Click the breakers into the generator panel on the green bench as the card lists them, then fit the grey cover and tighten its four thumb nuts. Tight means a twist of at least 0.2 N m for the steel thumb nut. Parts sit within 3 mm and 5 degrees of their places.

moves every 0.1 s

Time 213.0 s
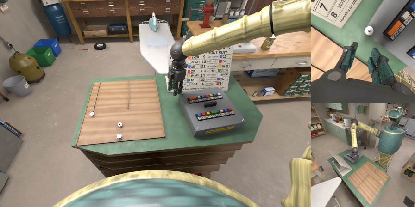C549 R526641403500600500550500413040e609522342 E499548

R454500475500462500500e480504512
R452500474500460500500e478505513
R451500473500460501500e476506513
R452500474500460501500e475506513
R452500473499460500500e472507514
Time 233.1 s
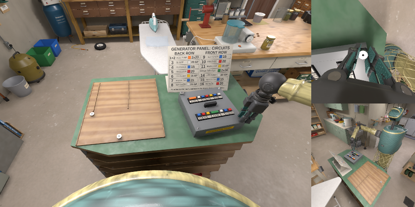C549 R615652362500600500476500403022e682571264 E499548

R500499500500524500500
R500499500500508500500
hold
hold
R500499500500478500510
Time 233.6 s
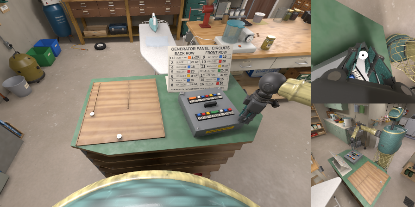C549 R615652362500600500447500415022e682571264 E499548

R500499500500457500500
R499499500500450500500
R499500500500450500500
R499500500500450500500e501504499
R499500500500450500500
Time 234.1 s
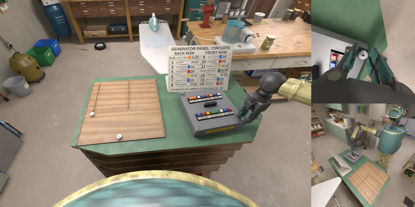C549 R615652362500600500533500406033e682571264 E499548

R500500499500450499500
R499499500501450500500
R499499500500450500500
R499499500500451499500
R499500500500451500500
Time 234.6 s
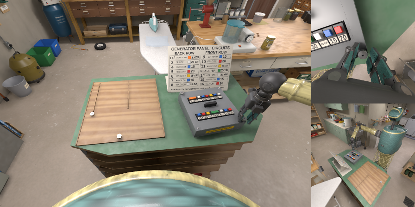C549 R615652362500600500596500473033e682571264 E499548

R499500500500450500500
R500499499501450500500
R499499499501451500500
R499500500500451499500
R499500500500450499500
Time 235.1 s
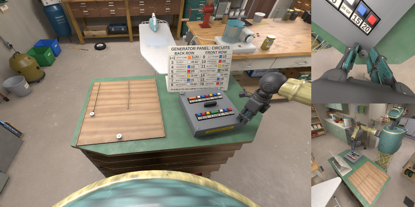C549 R615652362500600500578500563033e682571264 E499548

R500499500500450500500
R500499500500451500500e501504499
R499499500500451500500
R499500499500450500500
R499499500501450500500
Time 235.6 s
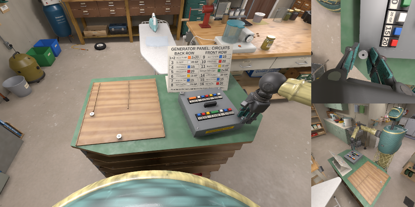C549 R615652362500600500493500600033e682571264 E499548

R499500500501451499500
R499500500500451499500
R499499500500450500500
R500499500500450500500
R500499499500451500500
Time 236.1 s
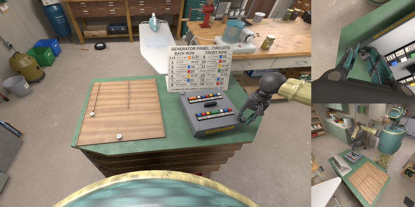C549 R615652362500600500420500560033e682571264 E499548

R499500500500451500500
R499500500500450500500
R499500500500450500500
R500499499501464500500e499504500
R500499500501485500479
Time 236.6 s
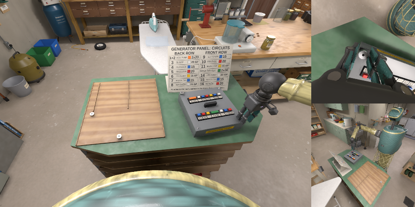C549 R615652362500600500405500469033e682571264 E499548

R499500500500510500500
R499499500500533500500
R500499500500546500500
R500499500500550500500
R500499500500550500500
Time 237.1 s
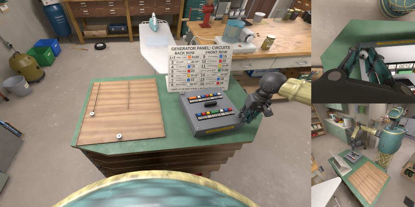C549 R615652362500600500404500527022e682570264 E499548

R500499500500550500500
R500499500500550500500
R500499500499549500500
R500499500500549501500e500503500
R500499500500550500500
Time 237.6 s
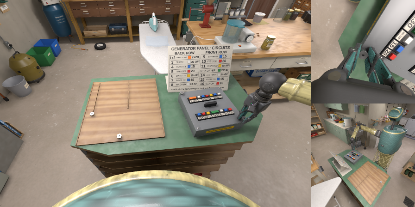C549 R615652362500600500466500594022e682571264 E499548

R500499500500550500500
R500499500500550500500
R500499500500549500500
R500499500500549500500
R500499500500550501500
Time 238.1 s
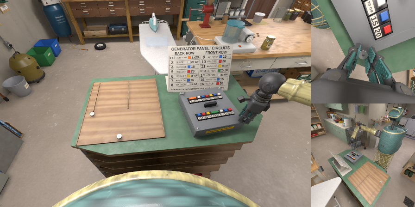C549 R615652362501600500557499582022e682571264 E499548

R500499500500550501500e500502499
R500499500500549501500
R500499500500549501500
R500499500499550501500
R500499500499550501500
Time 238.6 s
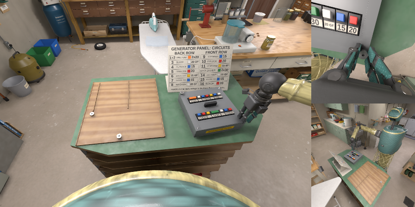C549 R615652362500600500600500501022e682570264 E499548

R500499500500550501500e501503498
R500499500500550500500
R500499500500549500500
R500499500500549501500
R500499500500549501500
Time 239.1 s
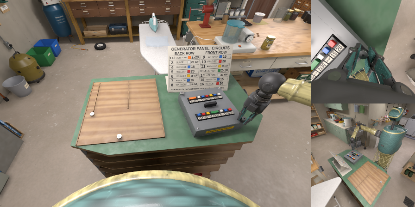C549 R615652362500600500559500419022e682571264 E499548

R500499500500550500500
R500499500500550500500
R499499500500550500500e501504499
R500499500500549500500
R500499500500543500500
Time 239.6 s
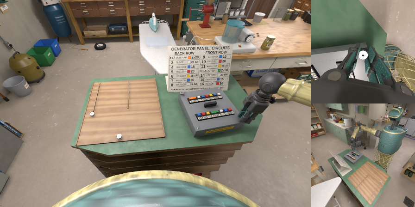C549 R615652362500600500468500405022e682572264 E499548

R500498500500524500500
R500498500500508500500
hold
hold
R499499500500500500500
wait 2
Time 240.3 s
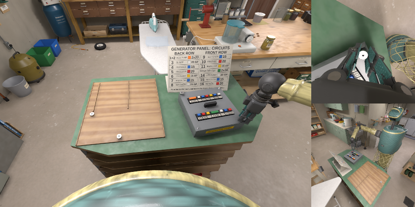C549 R615652362500600500448500415022e682572264 E499548

hold
R499499500500480500510
R499499500500462500500
R499499500500455500500
R499499500500452500500
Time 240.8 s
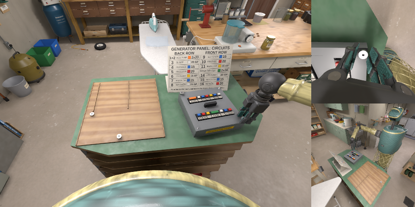C549 R615652362500600500501500400032e682571264 E499548

R499500500500451500500
R499500499500451500500
R499500499500450500500
R499499500500451500500
R499499500500451499500
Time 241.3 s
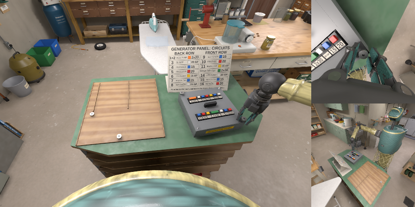C549 R615652362500600500582500442032e682571264 E499548

R499500500500450499500e501503500
R499500500500451500500
R500500499500451500500
R500499500501450500500
R499499500500450500500
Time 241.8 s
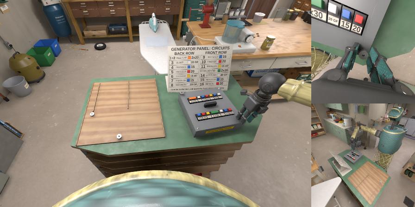C549 R615653362500600500594500534032e682572264 E499548

R499499500500451500500
R499499500500451500500
R499500500500450499500
R499500500501450499500
R499500500500451500500
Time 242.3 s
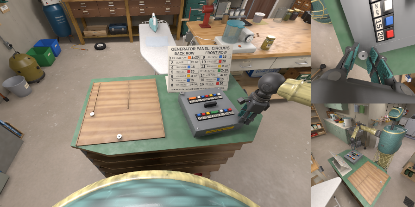C549 R615653362500600500527500596032e682571265 E499548

R500499499500451500500
R500499500500451500500e501503498
R500499500500466500500
R499500500500487500479
R499500500500512500500
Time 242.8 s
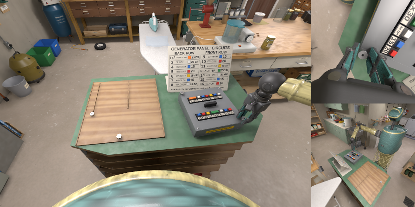C549 R615652362500600500472500596025e682571264 E499548

R499500499500535500500
R499499500500547500500
R499499500500550500500
R499499500500550500500
R499499500500550500500
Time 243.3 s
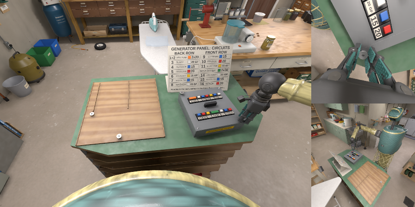C549 R615652362500600500557500582022e682571264 E499548

R499499500500550500500
R499499500500549500500
R499499499500549500500e500502500
R499499499500550500500
R499499499500550501500
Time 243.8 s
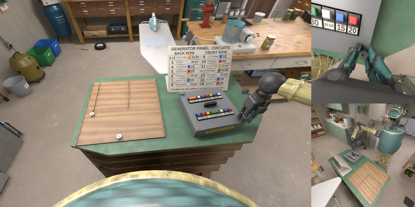C549 R615652362501600500600499501022e682571264 E499548

R498499499500549501500
R498499499500549501500
R498499499500550501500
R498499500500550501500e500502500
R498499500500550501500
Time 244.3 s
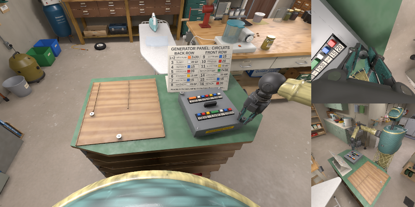C549 R615652362500600500560500420023e682571264 E499548

R498499500500547501500
R498499500500541500500
R498499500500530500500
R498498500500517500500
R498498500500510500500
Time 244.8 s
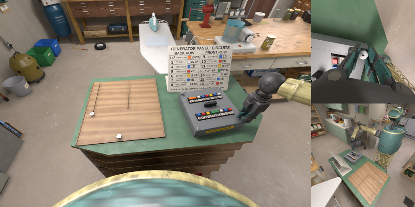C549 R615652362501600500509500400022e682571265 E499548

R498498500500509501500
R499498500500509501500
R499498500500508500500
R498498500500506500500
R498498500500504500500
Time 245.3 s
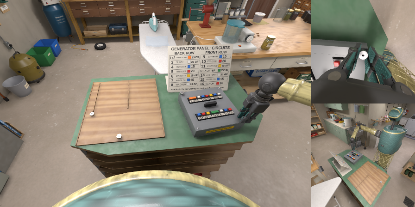C549 R615652362500600500498500400022e682571265 E499548

hold
hold
R498498500501501500518
hold
R499497500500501500500
hold
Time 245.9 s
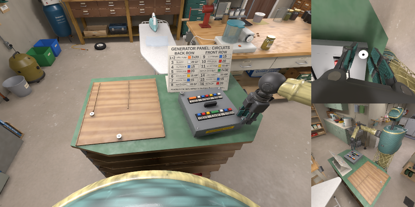C549 R615652362500600500497500400040e682570265 E499548

R499498500
R498492499
R497484499500498500500
R492475499500494500500
R486473498500490500500
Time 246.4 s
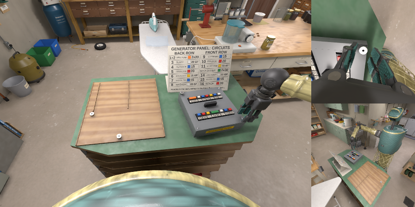C549 R614647362500600500499500400040e682570264 E499548

R478483498500484500500e497495511
R471494497500478500500
R463500496500473500500
R456500495500467500500
R450499494500463500500
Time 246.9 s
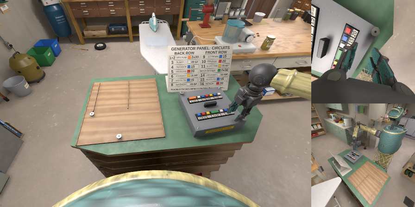C549 R596641360500600500545500411040e679564274 E499548

R446499494500461500500e485482539
R445500493500459500500e481483543
R446500493500458500500e477482545
R445499494500459501500e474484546
R445499494499459501500e472485546
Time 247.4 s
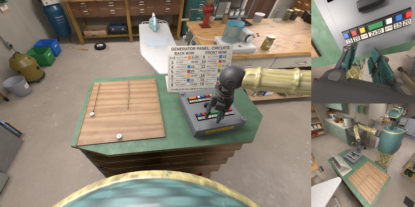C549 R566641356501600500595499468040e667554299 E499548

R445500494500459501500e467486547
R445499495500459501500e464487547
R446499494500459500500e462487546
R445500494500458500500e459488545
R445500494500458501500e455492543
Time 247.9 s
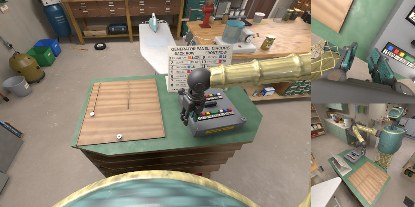C549 R536641353501600500589499546040e646546325 E499548

R445500495500459501500e456494540
R445500495500459501500e452495539
R445502494500459501500e449499537
R445504495500459501500e448500534
R445507495500459501500e447503532
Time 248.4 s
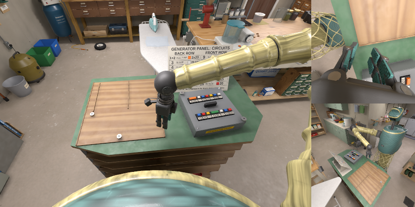C549 R505642349501600500530500596040e618543346 E499548

R445509495500459501500e445507530
R445512495500459500500e444511528
R445515495500458500500e443513525
R446517495500459501500e443514521
R448517495500461501500e447516518
